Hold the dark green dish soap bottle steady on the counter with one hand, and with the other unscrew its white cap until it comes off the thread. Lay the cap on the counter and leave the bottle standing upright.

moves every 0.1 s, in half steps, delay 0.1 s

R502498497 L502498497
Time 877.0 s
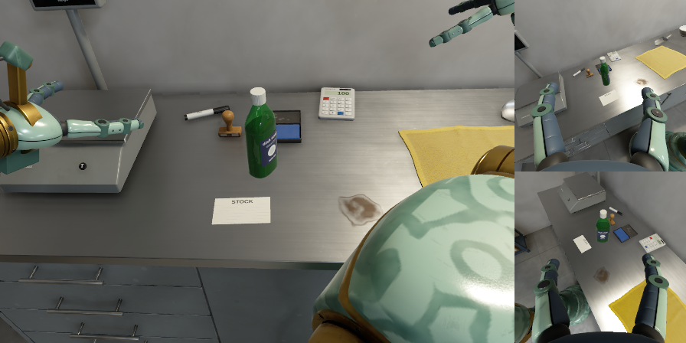C543 R559553377433558546554495584083t500451596i500549597e617583361 L455548332535534587587523456083t500550596i500451597e435592271

R501504498 L501504498
R499518497e489522512 L499518497e497512485
R499532497e482540520 L499534497e493524476
R499544497e483550518 L499546497e494536478
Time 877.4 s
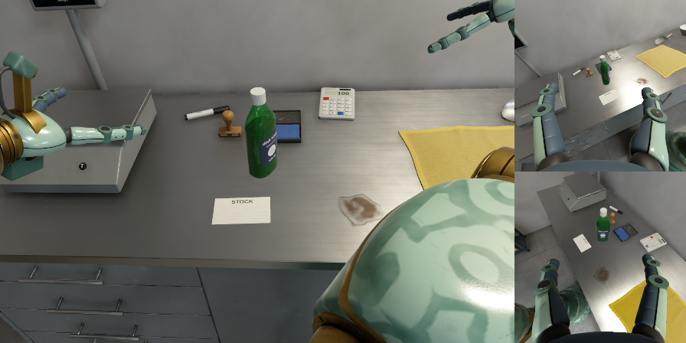C543 R559556377433558546553495584083t500450596i500549597e616586362 L455552332535534587587523456083t500550596i500451597e435593270

R501552498e482558515 L501552498e496542482
R501544498e485550515 L502544497e497538489
R502538497e488542514 L502538497e497536494
R502538497e489540512 L502538497e497534494
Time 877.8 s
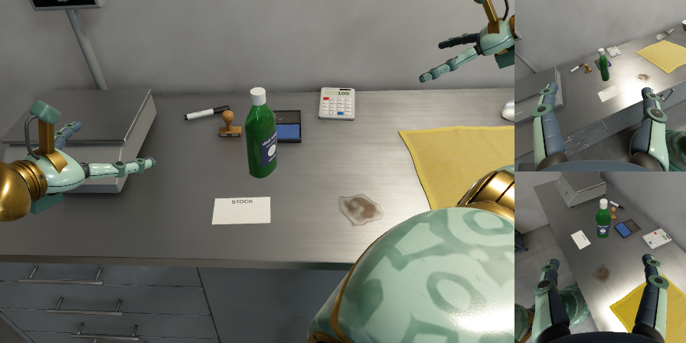C543 R558567377433558546554495584083t500450596i500549597e613597366 L455562332535534587587523456083t500550596i500451597e434602265

R502536497e488540514 L502536497e496532495
R502526497e490528513 L502526497e493526501
Re492514510 Le496512500
R502500497
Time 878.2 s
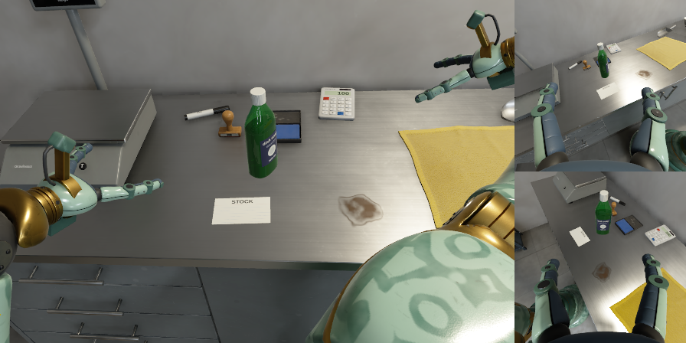C543 R559574377433558546554495584083t500450596i500549597e610606369 L455569332535534587587523456083t500550596i500451597e433609264

hold
hold
hold
L505508507
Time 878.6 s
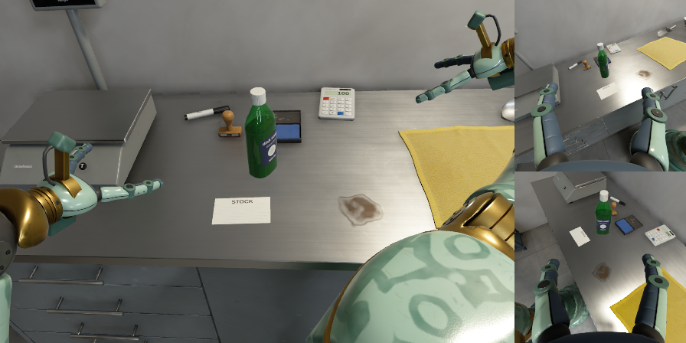C543 R559574377433558546554495584083t500450596i500549597e609606369 L455569332535534587587523457083t500550596i500451597e433609264

L510518519
L518532537501498498500
L527546554501496494500
L532554566500496491500
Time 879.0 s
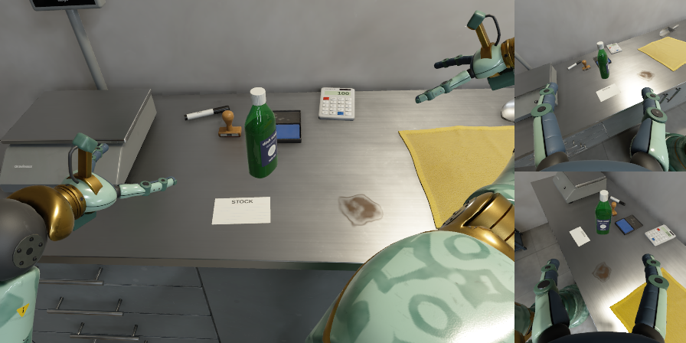C543 R559574377433558546554495584083t500450596i500549597e609606369 L458575339534533588588522457083t500550596i500451597e433611266

L532556570500496491500
L534558571503494490500
L535558570503494490500
L533558569501494489500
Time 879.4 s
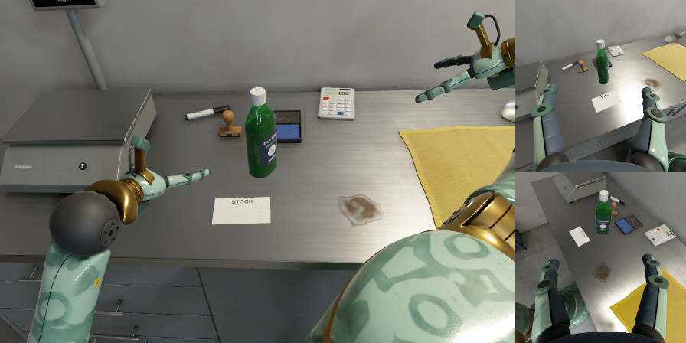C543 R559574377433558546554495584083t500450596i500549597e609606369 L465588355533530589591516461083t500550596i500451597e437620275

L532558570501494489500
L532558570501494489500
L532558570501494489500
L532558570501494489500
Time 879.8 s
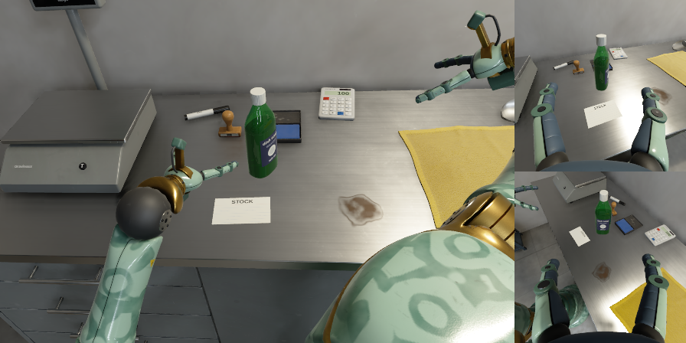C543 R559574377433558546554495584083t500450596i500549597e609606369 L472601372532526591593508465083t500550596i500451597e443628285

L531558572501494489500
L531556572502494492500
L531554572501496494500
L529552571500498496500
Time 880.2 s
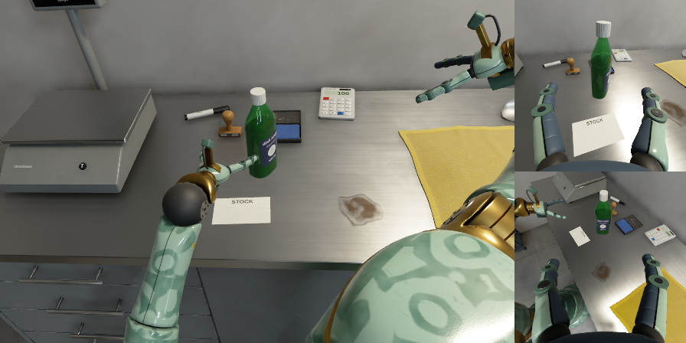C543 R559574377433558546554495584083t500450596i500549597e609606369 L479614389530523593595502469083t500550596i500451597e453636295

L528550568
L524540559
L518530549
L512518532
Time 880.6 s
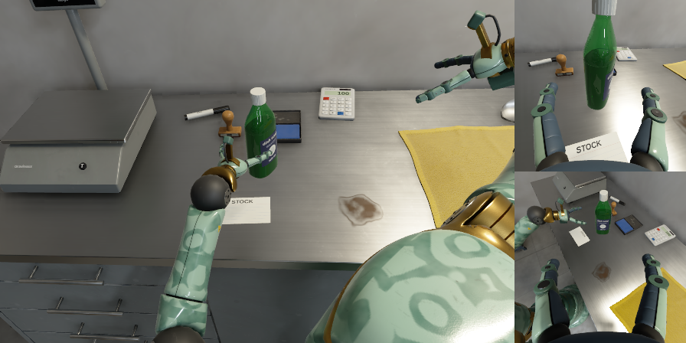C543 R559574377433558546554495584083t500450596i500549597e609606369 L485624404530523593595500470083t500550596i500451597e462637304

L506510517
L502504505
hold
hold
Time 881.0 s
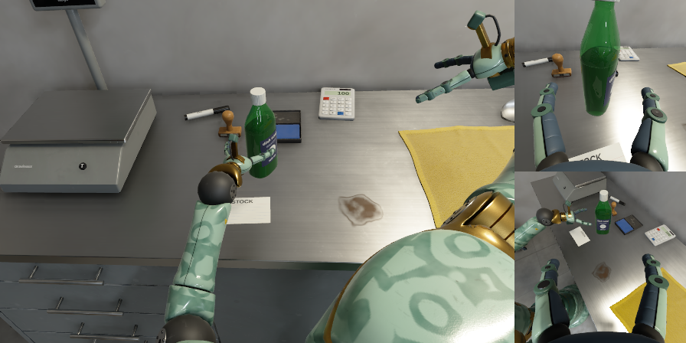C543 R559574377433558546554495584083t500450596i500549597e609606369 L486627408529523593595500470083t500550596i500451597e465636308

hold
hold
L500496496
L499496493
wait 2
L501496498501500498500
hold
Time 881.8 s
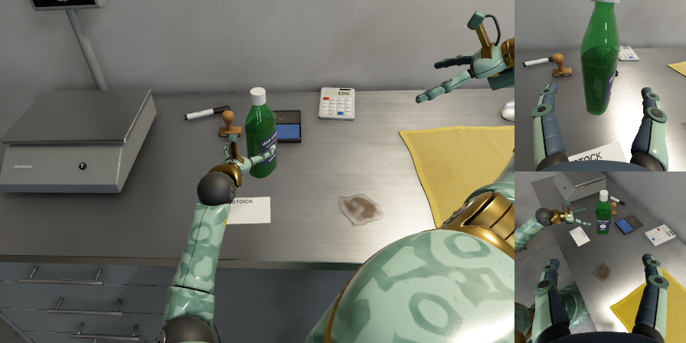C543 R559574377433558546554495584083t500450596i500549597e609606369 L486626407529523593595500470083t500550596i500451597e464636308

L503500502t500496501i500506502
L505504512t500489503i500517504
L510506531t500496501i500507502
L517510551t500503499i500495498
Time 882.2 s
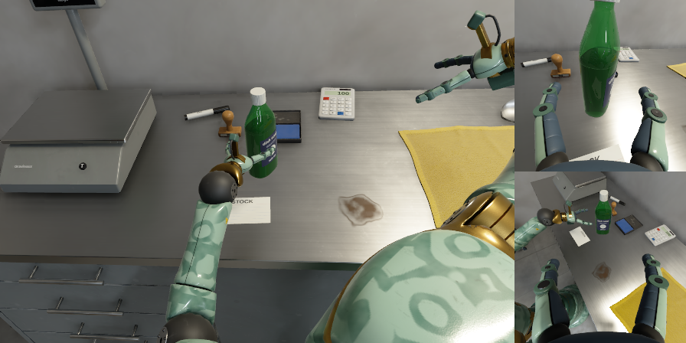C543 R559574377433558546554495584083t500450596i500549597e609606369 L487627409530523593595500470077t500545598i500457599e465636309

L520514559i500491497
L518510554
L513506539
L508504523500498500500
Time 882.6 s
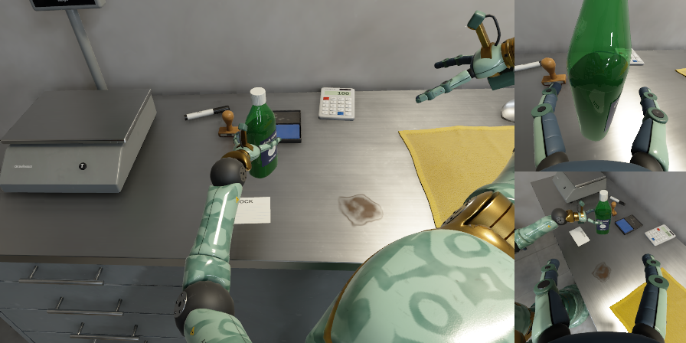C543 R559574377433558546554496584083t500450596i500549597e609606369 L491630422530522593595500470083t500548597i500453597e472628319

L504502509
hold
hold
hold
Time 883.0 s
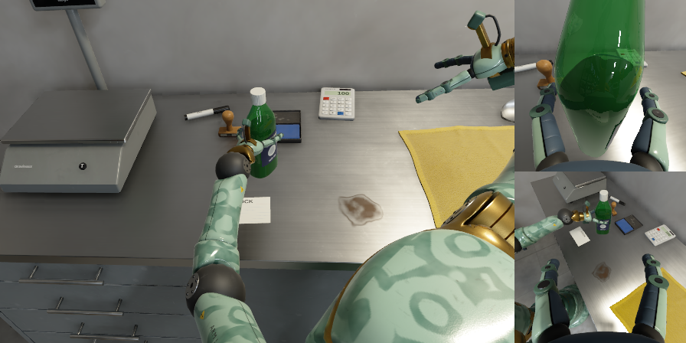C543 R559574377433558546554495584083t500450596i500549597e610606369 L492631426529523593596500470083t500548597i500452597e476625322

hold
hold
L503496495
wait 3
Lt500491500i500512500
Lt500488500
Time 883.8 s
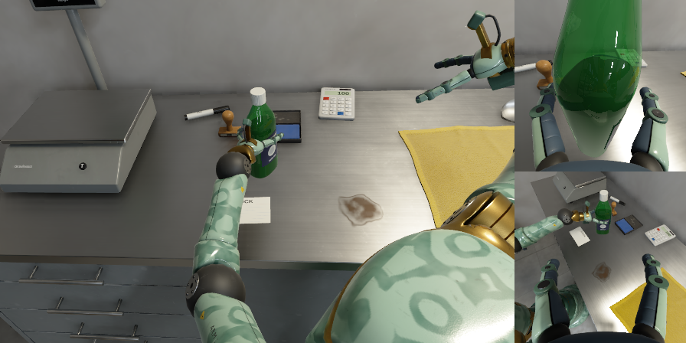C543 R559574377433558546554495584083t500450596i500549597e610606369 L492631426529523593596500470083t500548597i500453597e476625322

Lt500489499i500511499
Lt500493499i500510499
Lt500495500i500511500
Lt500495500i500506500
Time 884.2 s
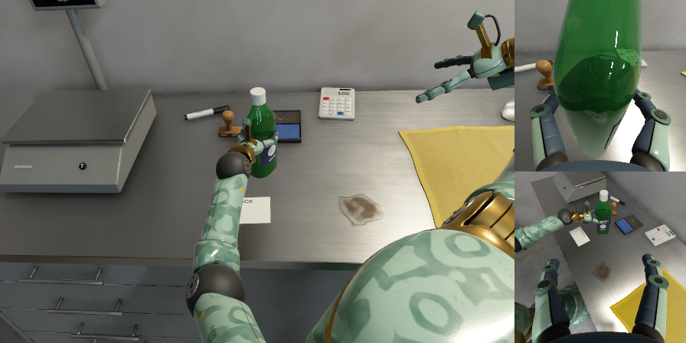C543 R559574377433558546554495584083t500450596i500549597e610606369 L492631426529523593596500470056t500534596i500468596e476625322

Lt500499501i500506500
Lt500494501i500518498
Lt500485499i500530492
Lt500480498i500532491
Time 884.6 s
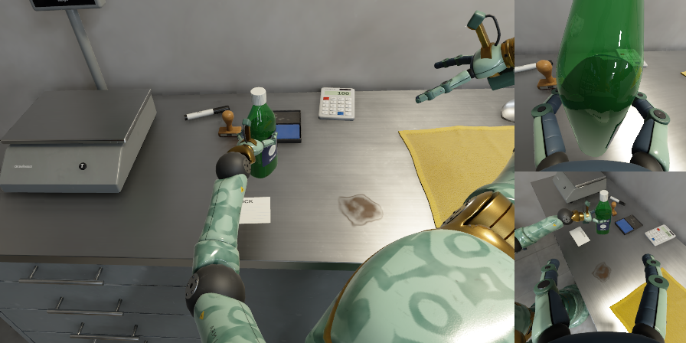C543 R559574377433558546554495584083t500450596i500549597e609606369 L492631425529523593596500470052t500534597i500471597e476625322

Lt500477496i500533488
Lt500474495i500532489
hold
Lt500476495i500532489
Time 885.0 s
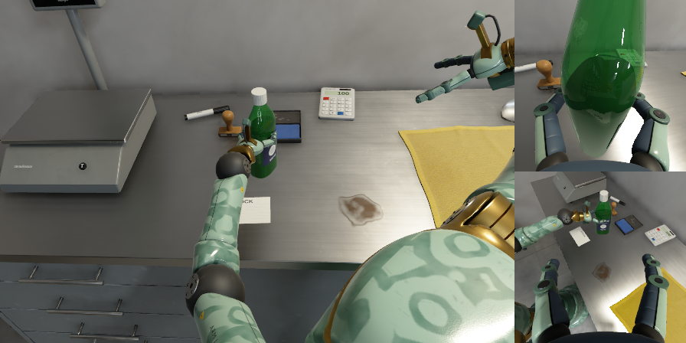C543 R559574377433558546554495584083t500450596i500549597e609606369 L492631425529523593596500470048t500532597i500473596e476625322

hold
R493498501499502502500t500508500i500488500 L500494496
R482500508495504502500t500512500 L500488496
R469502519479518504500t500511499i500490499 L504482493503502499500
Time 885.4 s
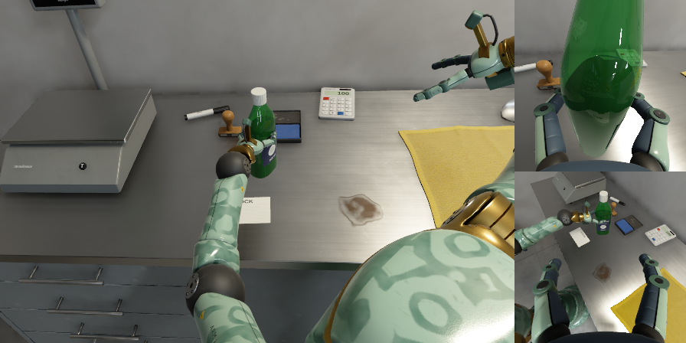C543 R558574378433558546555497584076t500455597i500542598e610606369 L492631426529523593596500470047t500531597i500473596e476625322

R455502528454540513500t500507500i500497500 L506474490503504499500
R449500531436558520500t500514501i500477499 L511474483500508500500
R451500530429568520500t500499500i500498500 L523478476500512500500e497508496
R457502529429574520500t500497499 L530486471500516500500
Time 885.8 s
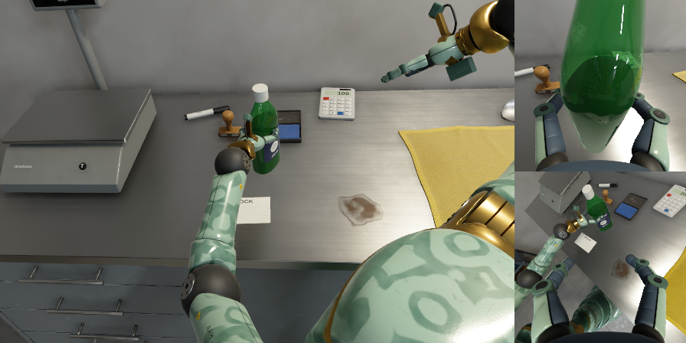C543 R548575385441569543577531556047t500469597i500527598e612596368 L494626424533522592594500466047t500531597i500473596e474625322

R458502527434580520500t500496499 L534494468500520500500
R456502526436582520500 L534502468502520501500
R458502527437584518500 L530506471503518499500
R457502529441588515500 L523512476501514498500
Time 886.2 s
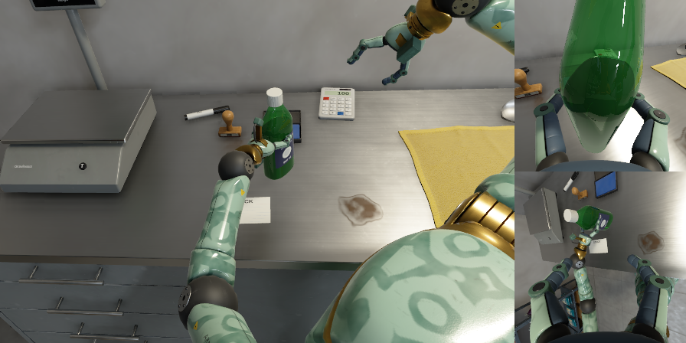C543 R539576392455582536582554481058t500465596i500534597e610578365 L502627418546522586588500453047t500531597i500473596e473628319

R457504529445590513500 L516516484500510500500
R457506529449592510500e439432503 L509512489
R458506527452594508500e430440507 L504508493500502500500
R458508527456596505500e424446506 L500504496
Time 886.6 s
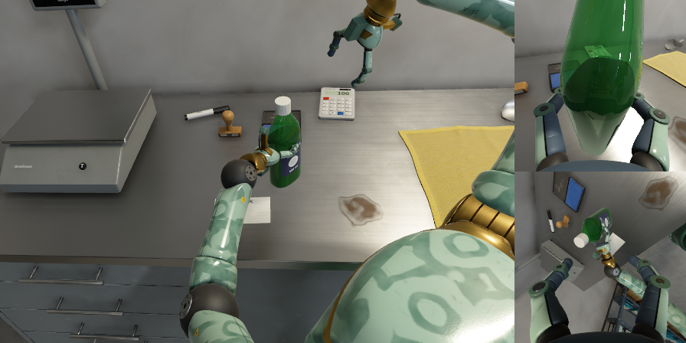C543 R529578399469592526540537416058t500465596i500534597e600560364 L505630415551522583585500448047t500531597i500473596e473631318

R458510527460598503500e416454506
R458512527464600498500e414468511
R458514527467600498500e416496529
R460516526471602495500e419520542
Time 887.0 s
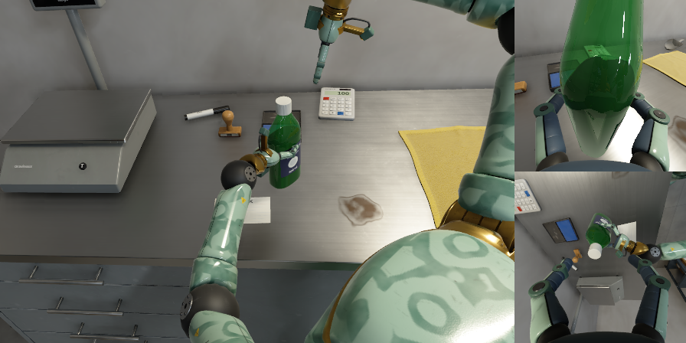C543 R520580405485598515468509406058t500465596i500534597e582550366 L504631415551522583585500447047t500531597i500473596e473631318

R462520527473602492500e419526539
R463524525478602490500e419524531
R462530523484602491500e426530525
R466536520491592495500e442542527
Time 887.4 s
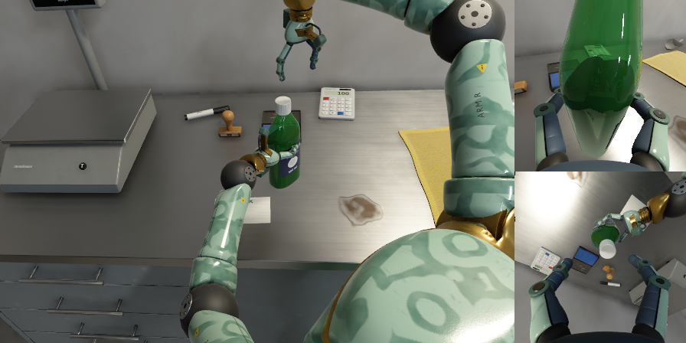C543 R511586412498600503410499456058t500465596i500534597e565554373 L504631415551522583585500447047t500531597i500473596e473631318

R470542517497574498500e458548527
R478538515500550500500e471540523
R487526507500524500500e481526514
R496516500500508500500
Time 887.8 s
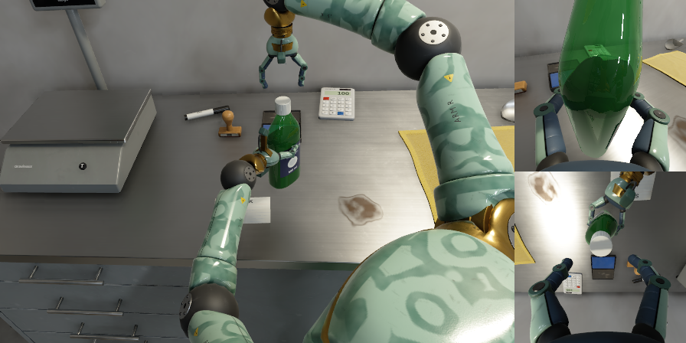C543 R505594416500600500400500503058t500465596i500534597e556563379 L504631416551522583585500447047t500531596i500473596e473631318

hold
R499498497 Lt500478496i500534488
hold
R500498496
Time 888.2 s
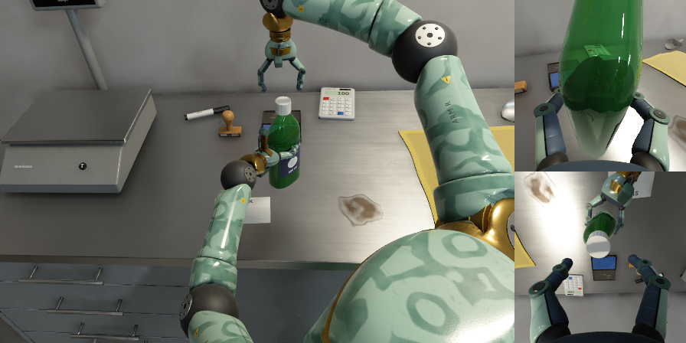C543 R505596417500600500400500505058t500465596i500534597e555564379 L504631415551522583585500447047t500531596i500473596e473631318

hold
hold
R503504495 L504500497
R503512495 L503502499
R505524496
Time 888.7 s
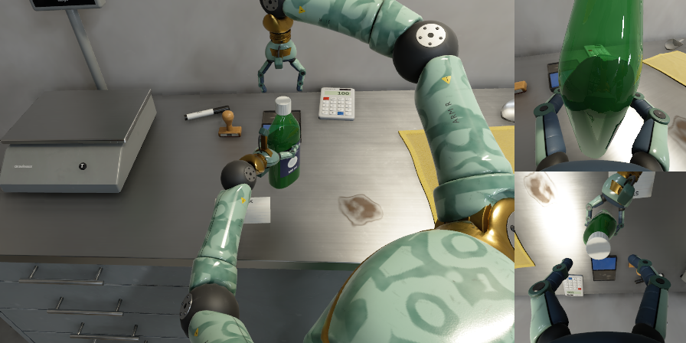C543 R505597416500600500400500504058t500465596i500534597e556564379 L504631416551522583585500447047t500531596i500473596e474631318

R505534496
R505534496
R502530497
R500520496
